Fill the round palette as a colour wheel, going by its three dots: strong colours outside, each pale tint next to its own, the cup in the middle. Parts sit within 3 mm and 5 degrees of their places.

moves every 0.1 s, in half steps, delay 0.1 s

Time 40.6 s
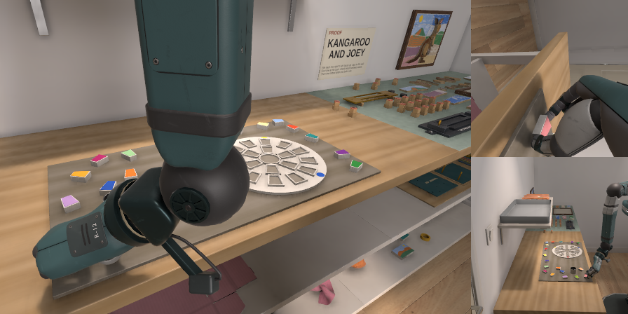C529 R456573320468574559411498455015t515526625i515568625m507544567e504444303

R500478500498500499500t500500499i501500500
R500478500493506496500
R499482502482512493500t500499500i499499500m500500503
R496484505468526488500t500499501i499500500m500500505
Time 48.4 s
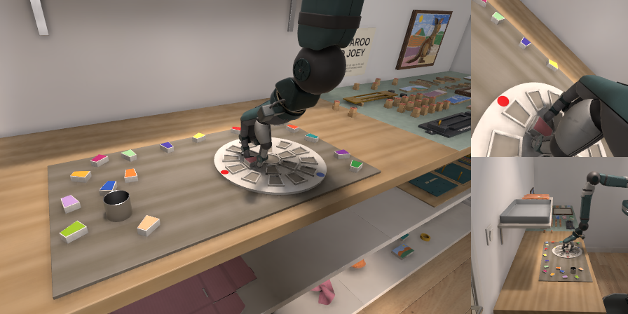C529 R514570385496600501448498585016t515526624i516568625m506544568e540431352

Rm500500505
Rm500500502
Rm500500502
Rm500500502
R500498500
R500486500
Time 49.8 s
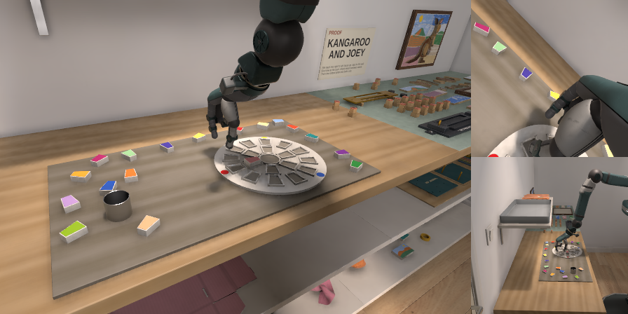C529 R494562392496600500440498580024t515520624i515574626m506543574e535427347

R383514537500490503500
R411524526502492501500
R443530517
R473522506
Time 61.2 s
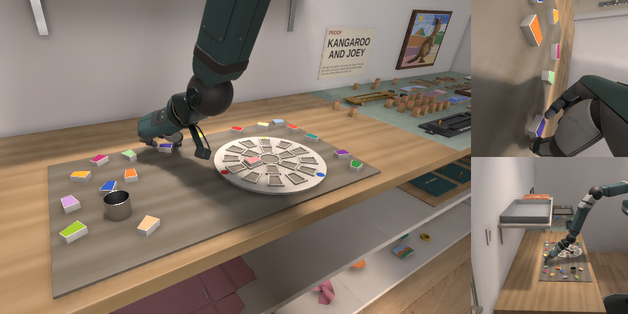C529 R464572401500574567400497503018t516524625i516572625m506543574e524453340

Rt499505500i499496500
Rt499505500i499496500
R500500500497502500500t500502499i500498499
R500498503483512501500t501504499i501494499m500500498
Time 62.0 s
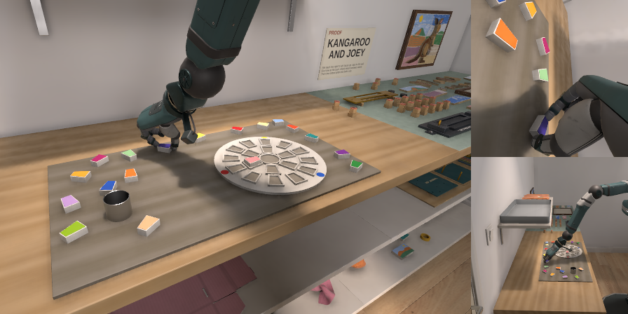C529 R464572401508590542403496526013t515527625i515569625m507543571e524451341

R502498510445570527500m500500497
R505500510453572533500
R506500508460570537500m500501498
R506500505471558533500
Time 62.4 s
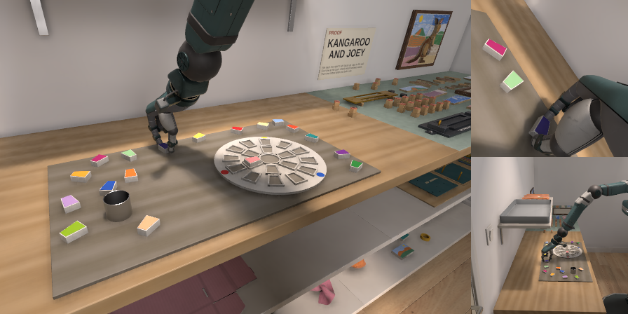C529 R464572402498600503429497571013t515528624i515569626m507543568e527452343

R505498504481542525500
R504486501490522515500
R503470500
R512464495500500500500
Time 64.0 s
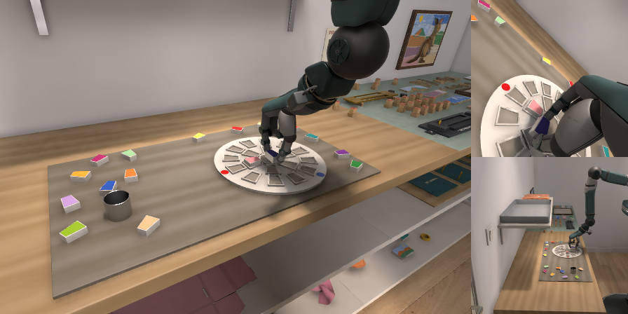C529 R526562376498600502449497586014t515528624i515569626m507544566e544422352

R547526483
R524518494
R508506499
hold
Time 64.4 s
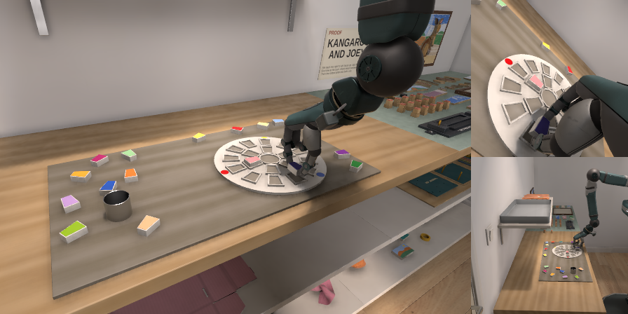C529 R535566373500600504450497587014t515528624i515569626m507544566e547426355

hold
R501506498499502502500
R503514500499504502500
R503516500
R500512500
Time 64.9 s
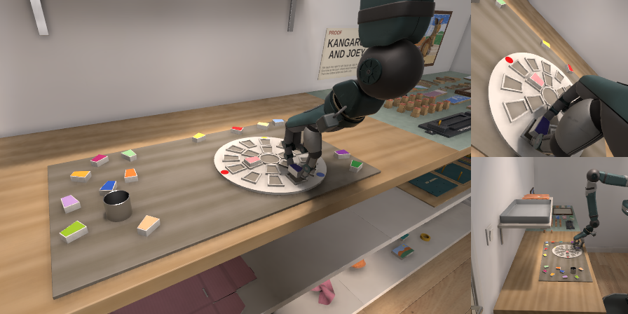C529 R535567372500600503452497587014t515528624i515569626m507544566e548428356

R500510500
R500508500t500504499i500496499
R500506500t500501500i500499500
R500502500t500499500i500501500
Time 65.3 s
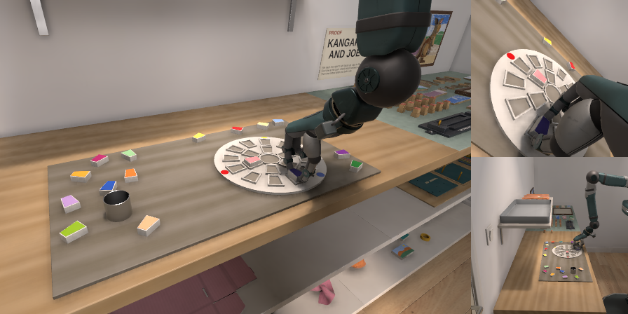C529 R535570372500600503452497588014t515528624i515569626m507544566e547430356

Rt500497500i500503500
Rt500495500i500505500
Rt500493500i500505500m500499503
Rt500495500i500502500m500499505
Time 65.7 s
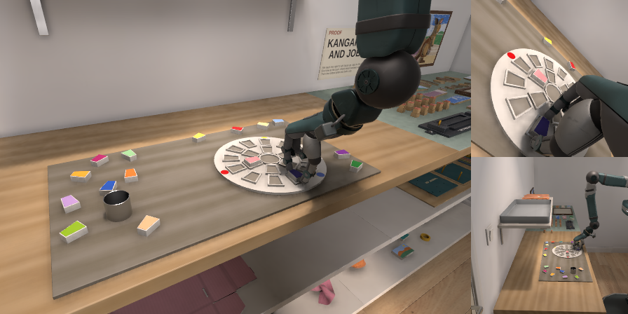C529 R535570372500600503452497588018t515525625i515572626m507544566e547431356

Rm500500506
Ri500499500m500500505
hold
hold
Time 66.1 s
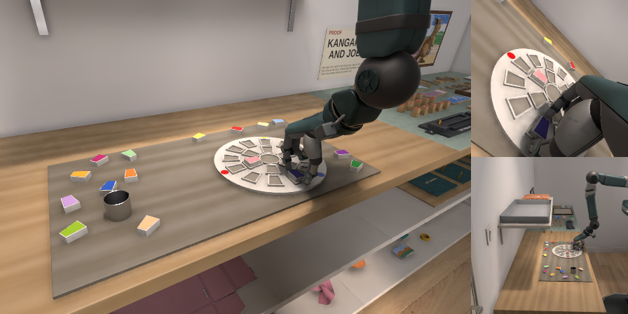C529 R535570372500600503452497588023t515520625i515574626m507543572e547431356

R500486500
R497474500
R487470502500498500500
R472474505500494500500
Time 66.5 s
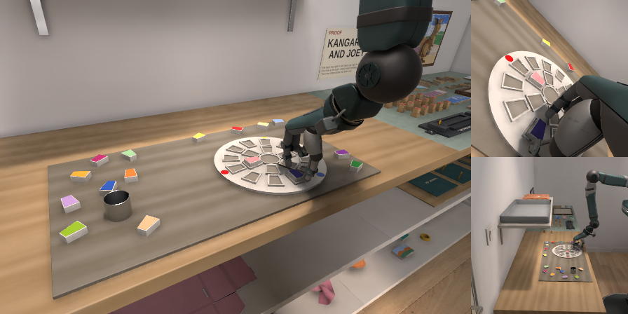C529 R535567372500600503452497588023t515520625i515574626m507543574e548428356

R445478511500490500500
R417484516499486502500
R389490521499482502500
R367492525499480502500
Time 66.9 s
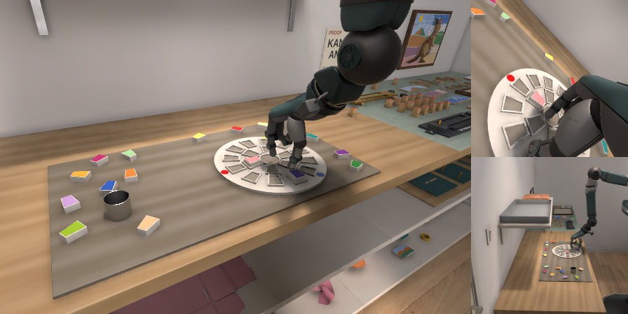C529 R524563374499600503446497584023t515520625i515574626m507543574e543423352

R357494527499480502500
R352496527499482502500
R353500526497484503500
R353502526499486504500
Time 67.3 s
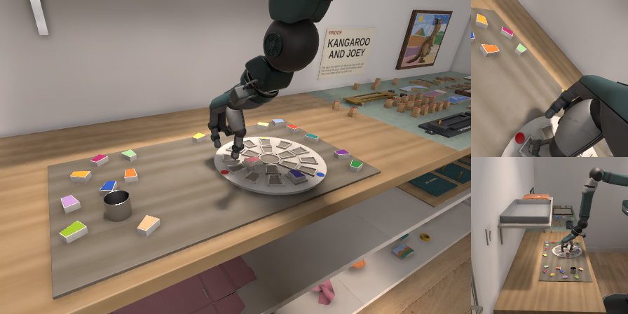C529 R496562380498600501435498576023t515520625i515574626m507543574e532424344

R353506526500488503500
R359508526500488503500
R378512521500490503500
R402516518500494503500
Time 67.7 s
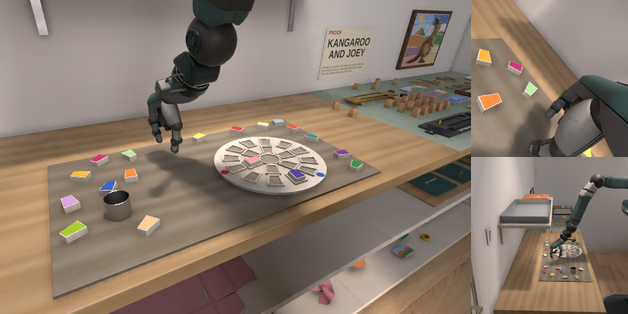C529 R466563386497600500428498569023t515520625i515574626m507543574e524435339

R433520513
R459524507500498503500
R482518503
hold
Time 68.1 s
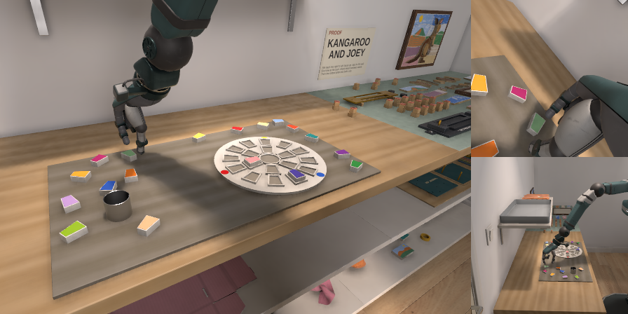C529 R450567389496600499425498567023t515520625i515574626m507543574e521448337

hold
R503500500500500500500
R500500500
hold
R499502502
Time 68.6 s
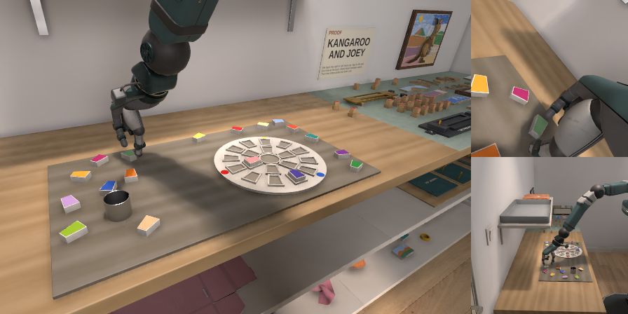C529 R449568389496600499425497566023t515520625i515574626m507543574e520450336

R493506508
R487510512
R488514511
R496518505t500506500i500494500
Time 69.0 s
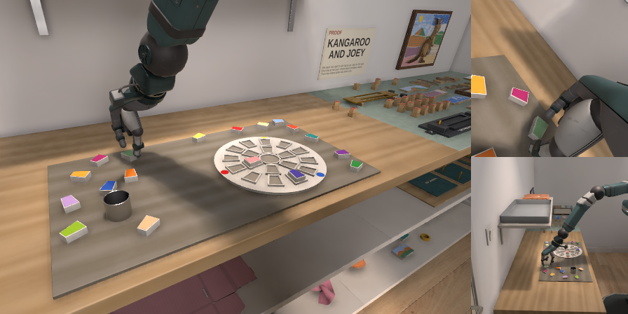C529 R448569390496600499425497566023t515520625i515574626m507543574e521453336

R500514500
R500508500i500494500
R500504500t500505500i500494500
Rt500500499i500498500
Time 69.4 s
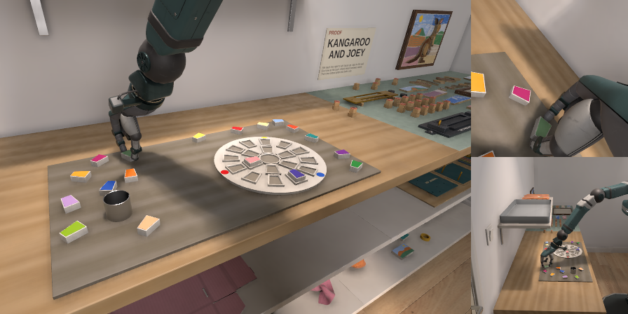C529 R447572391496600499425497566016t515525625i515569626m507543574e521457336

Rt500504499i500495499m500500499
R502502501499502502500t500505499i500494498m500500497
R503502503491518511500t500507499
R505502504480536520500m500500497
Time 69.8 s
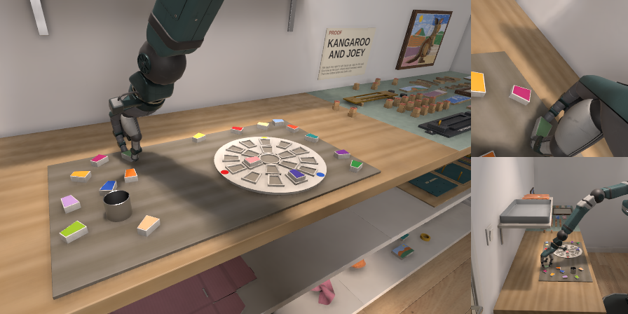C529 R447572391495600499427497568014t515525624i515566625m507543572e521457336

R506502502474552533500t501506499i501495499m500500497
R509504502472560544500i501494499m500500497
R513508501473564559500
R514510499475560566500m500501498
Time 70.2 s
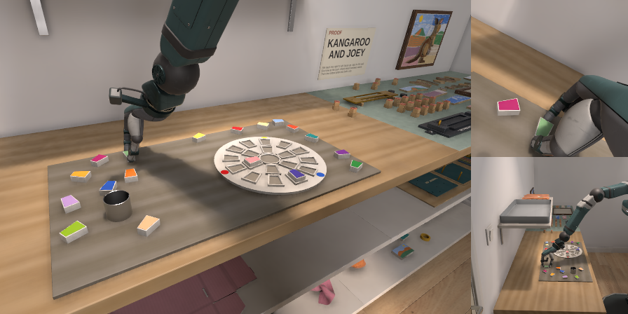C529 R447572391466593488458497591014t515526624i515567625m507543569e522456337

R513510498480548565500
R510510498488534556500t500504499i501496499
R506506500494518534500t500501500i500499500m500499500
R503500500498506514500t500499500i500501500m500499501
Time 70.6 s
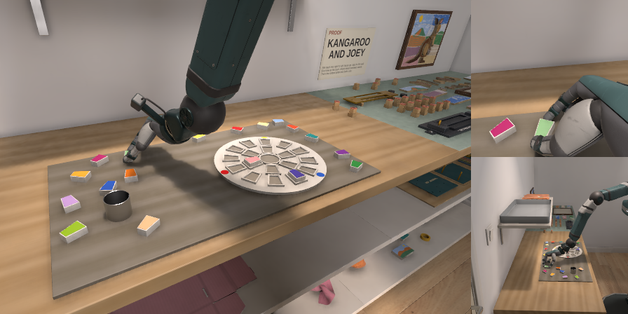C529 R448573391428569494490498599015t516526624i515567625m507544567e523462338

R502486501t500497500i500503500
R500478500501500498500t500499500i500501500
R499476502501496493500
R497484500502492483500t500501500i500501500m500500503
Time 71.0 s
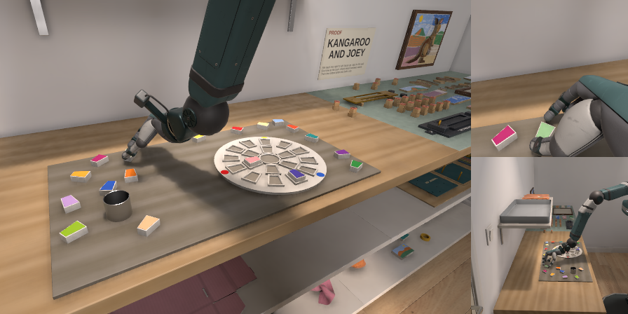C529 R448570391426567495491497600017t515524624i515569626m507543568e523461338

R496486502505482470500i500501500m500500504
R496488502510472455500m499500505
R493486502515460447500i500499500m499500502
R492486501520448440500i500499500m500500502
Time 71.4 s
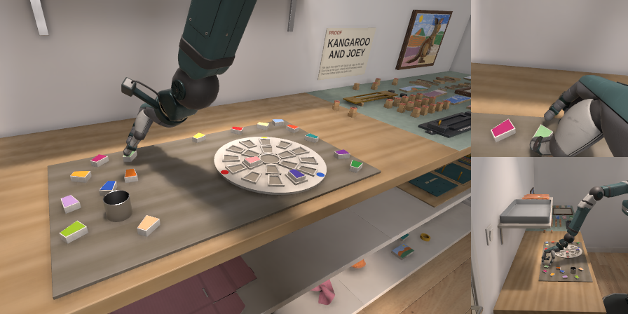C529 R448568391446584490475496597017t515524624i515570626m506543572e522453338

R493488499526440443500
R494490498530432447500
R495494496535430454500m500501501
R497496495540428460500
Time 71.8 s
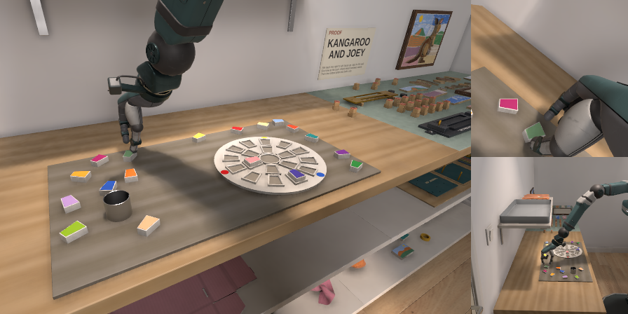C529 R448566391488599494435497576017t515524624i515569626m507543573e521450337

R499500492546428468500
R501500490551428472500
R502502489555432479500
R504506490558436485500
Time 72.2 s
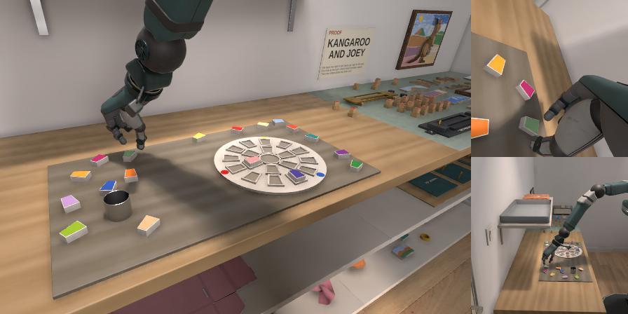C529 R449566391506596527405497532017t515524624i515569626m507544574e520449336

R506510490556448490500
R507510492548462497500
R505510494535476499500
R503510497523486501500
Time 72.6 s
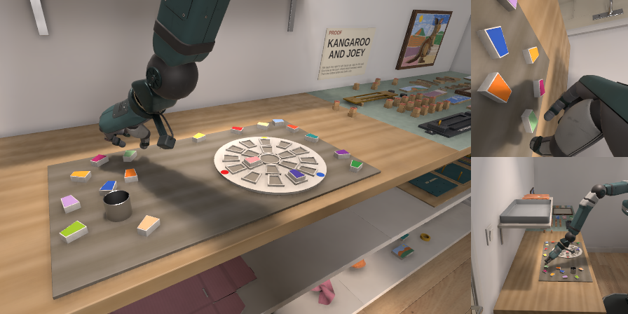C529 R450567390496579561400497497017t515524624i515569626m507544574e518449334

R501508498511494499500
R500504500503498500500
hold
R502500501500500500500
hold
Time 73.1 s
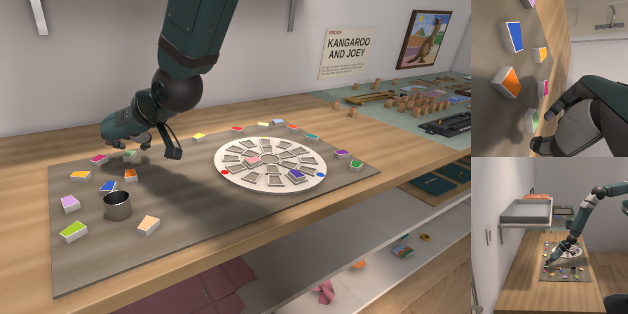C529 R450568390493574567400497493017t515524624i515569626m507544574e518451333

R500500500497502500500
R489502501484510500500
R477506502472516499500
R482512503477514499500
R492516501t500505500i500494500
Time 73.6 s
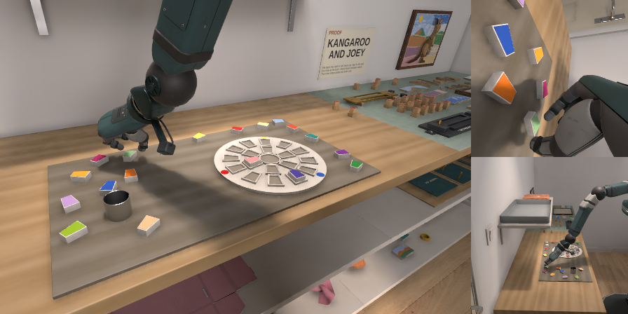C529 R448569390497581559400497499017t515524624i515569626m507544574e518452333

R498514499
R500508497t500505500i500494500
R501504498t499505500i500494500
R500502500i500494500
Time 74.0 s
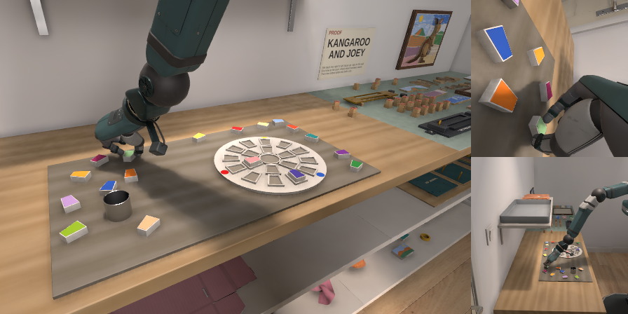C529 R447572390499583555400498502010t516529624i515564626m507544574e518455333

Rt500501499i500497499
R500500500497502500500t501505499i501494498m500500499
R500500503483514501500t501506498m500500497
R499498507468530504500t501507498i501494498
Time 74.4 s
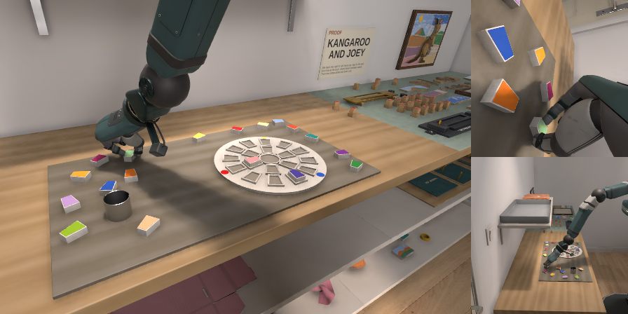C529 R447572390499584555400497502008t515529624i515561626m507544574e518456333

R498498509452546509500m500500497
R499498510447558512500t501506499m500500497
R502498510449562519500m500500497
R503500508455564522500
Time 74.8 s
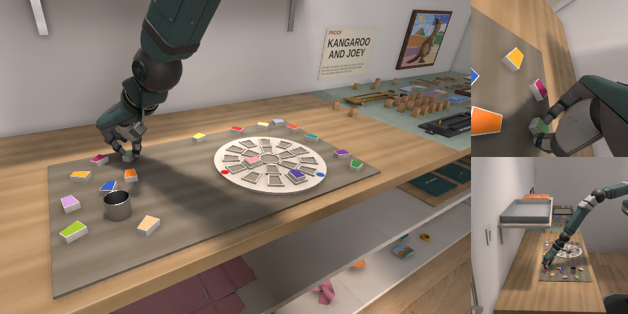C529 R447572391506596526405497532007t515530624i515561625m507544570e519457334

R503502505463556524500m500500497
R503498505474542520500
R503486503485524511500
R503470503
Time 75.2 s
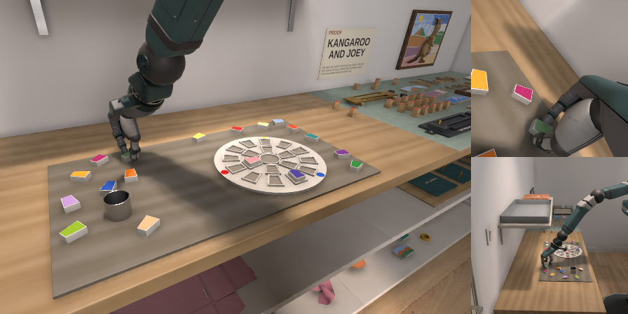C529 R447572391495600499426497567007t515530625i516561625m507544567e521457336

R511464502500502500500
R527468502
R556476503501502498500
R583482506503504497500
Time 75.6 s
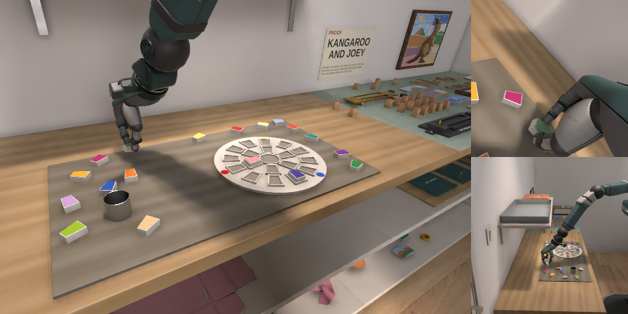C529 R450566391494600497429497570008t515530625i516561625m507544567e521449337

R611486506504506495500
R631488508505508494500
R644490508505508494500
R648492509504510493500
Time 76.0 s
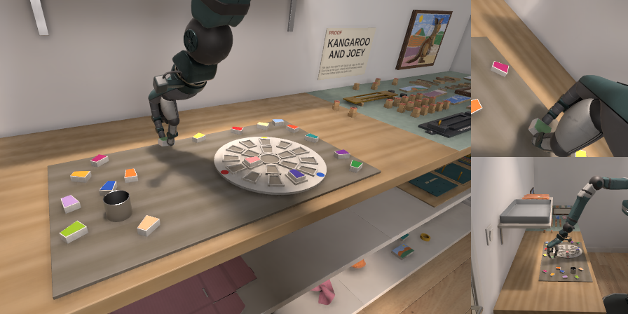C529 R471563392496600500432497573007t515530625i516561625m507544567e527435342

R650496511504512493500
R650500511504514493500
R648504512504516493500
R644506511504516493500
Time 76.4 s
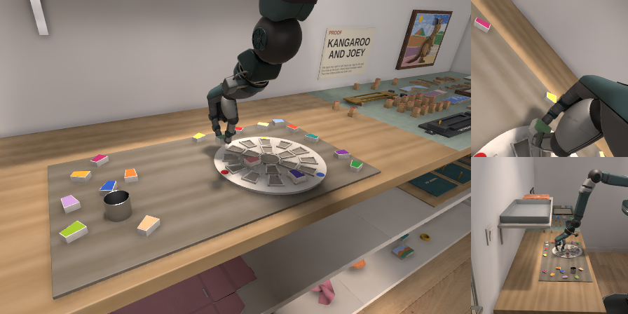C529 R501561394500600504438497579007t515530625i516561625m507544567e538426349

R626508511504514493500
R601512509502512494500
R571520506501510496500
R546522505501506498500
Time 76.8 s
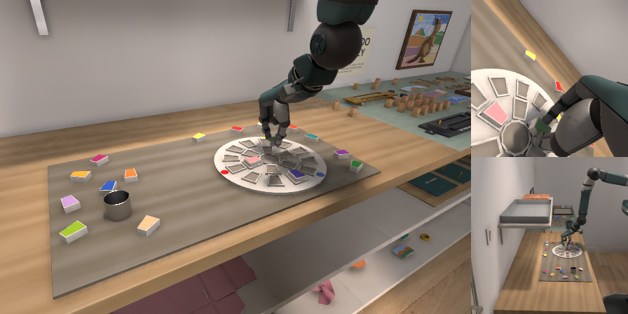C529 R527563395505600506447497585007t515530625i516561625m507544567e550424356

R524516503
R510506501501500498500
Rt502506498
hold
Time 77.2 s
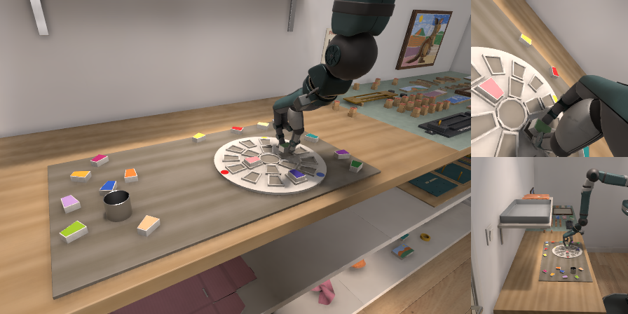C529 R533566396506600507449497586007t515530625i516561625m507544567e553427358

R500500503500502500500
R502504504497506503500
R502510504495512506500
R500512503
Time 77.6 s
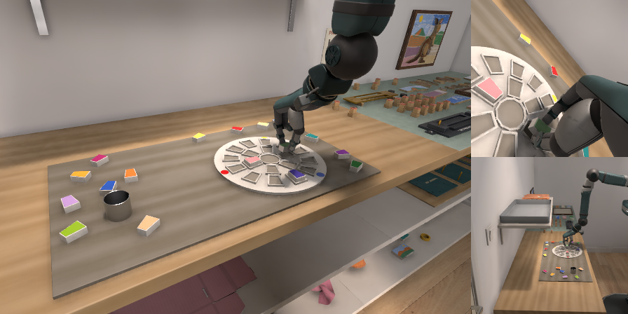C529 R533566396505600506451497587007t517530624i516561625m507544567e553427358

R500512503500504503500
R500512500
R501510498
hold
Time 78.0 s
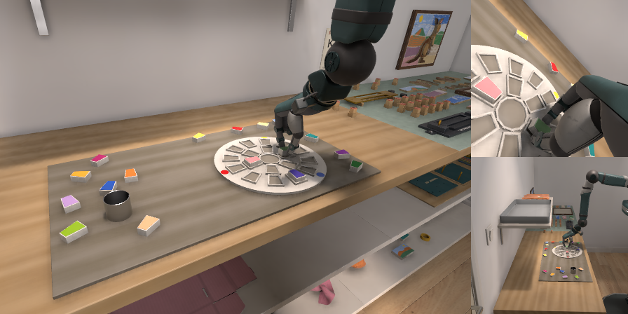C529 R533569397503600505454497589007t517530624i516561625m507544567e553430359

R498502499t500505499i501496499
Rt500502500i500499500
Rt500499500i500501500
Rt501497500i500503500
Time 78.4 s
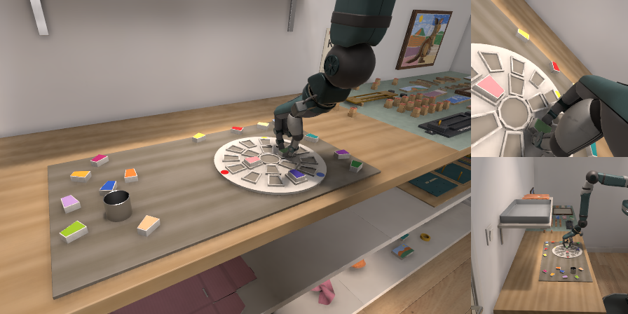C529 R533570396503600505454497589008t516530624i516561626m507544566e553431359

Rt501495500i500505500
Rt500494500i500507500m500499503
Rt499497500m500499505
Rm500500505
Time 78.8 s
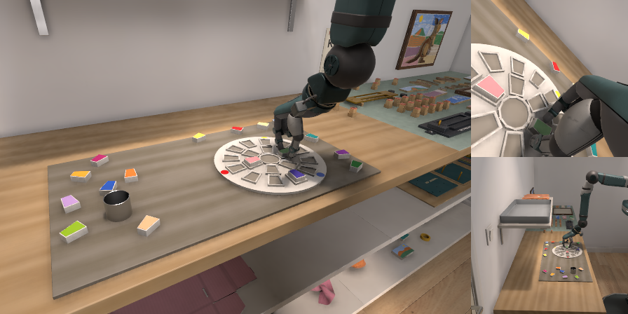C529 R533570396503600505454497589015t517525624i516566626m507544567e553431359

Rm499500505
Rt499500500m500500502
Rm500500502
hold
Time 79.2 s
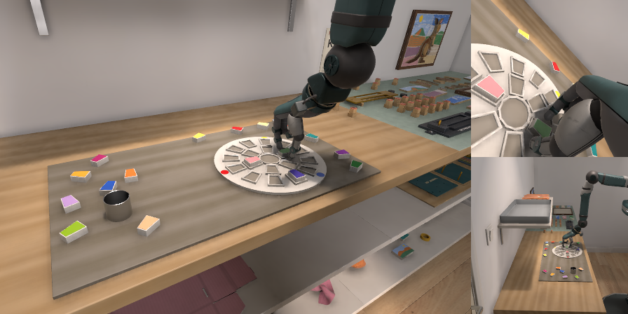C529 R533570396503600505454497589017t515524624i516570626m507543573e553431359

hold
R500488500
R500474506499502502500
R497466524495514509500
R494468550491530519500
R489478589490554536500
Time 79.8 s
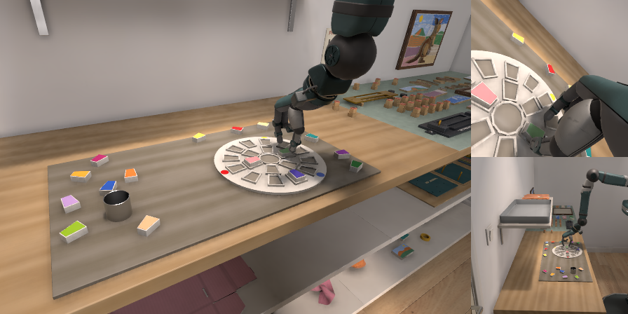C529 R533566398501600503458497591018t515524624i516570626m507543574e554427359

R487490619491570550500
R485504633496576563500
R485516627503572566500
R491528598508556558500
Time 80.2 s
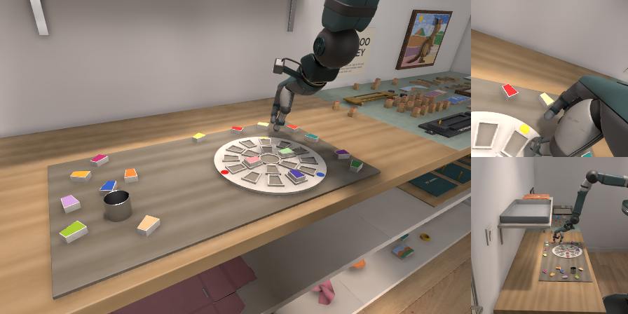C529 R528563421469595504503497600018t515524624i516570626m507543574e558432361

R495534567511536542500
R500526534509518523500
hold
hold
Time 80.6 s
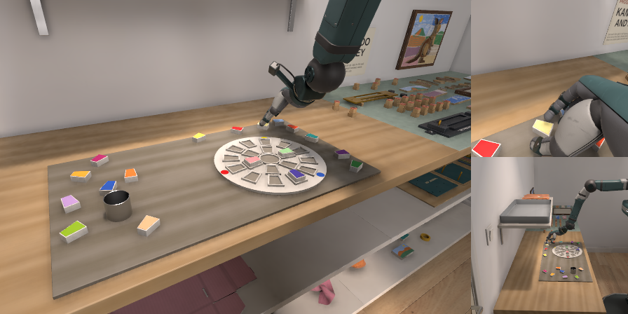C529 R525568436444580521533498595017t515524624i516570626m507543574e559448364

hold
hold
R500500500500500500500
R499502507
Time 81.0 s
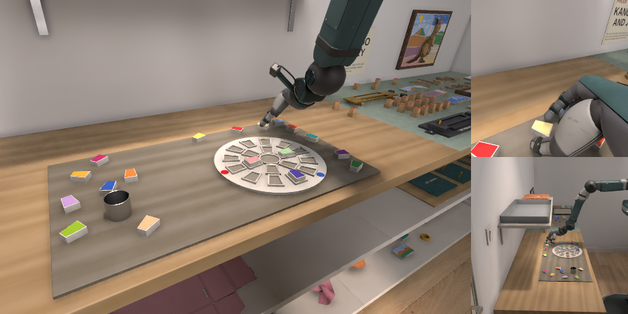C529 R526568437444580522533497594017t515524624i516570626m507543574e559448364

R496506517
R496514520
R498518511
R500518503t500505500i500495500
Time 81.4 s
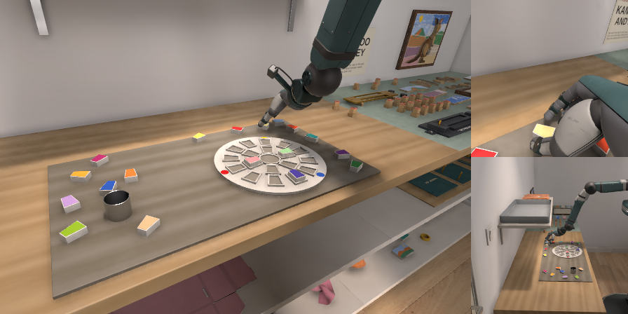C529 R525570440444580522533498594017t515524624i516570626m507543574e560451364

R500510500
R501506498i500494500
R502504501t500504500i500494500
Rt500504500i500494500
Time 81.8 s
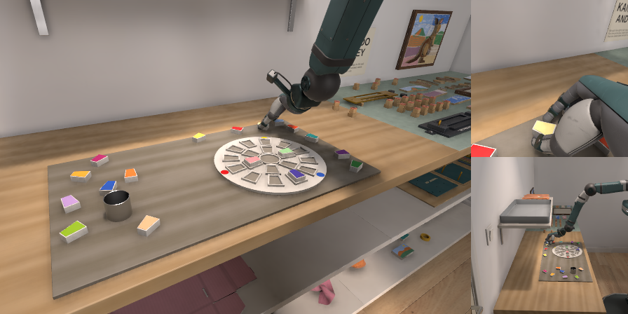C529 R525572440444580522533498594010t515529624i516564626m507543574e560454363

R500500500i500494500
R500498500500496494500t500501500i500497499
R497498503496488483500t500505499i501494498m500500498
R493496505492472467500t500505498m500500497
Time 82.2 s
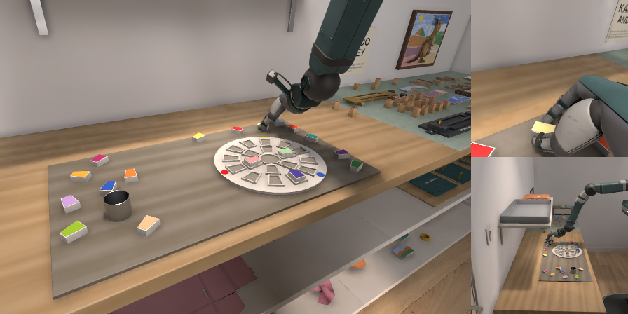C529 R525573440446582520531497595008t515529625i515561626m507543574e560454363

R490496505489454448500t500508498i501493498
R490496505493440438500m500500497
R490496502501430438500t500506499m500500497
R490500499509426441500
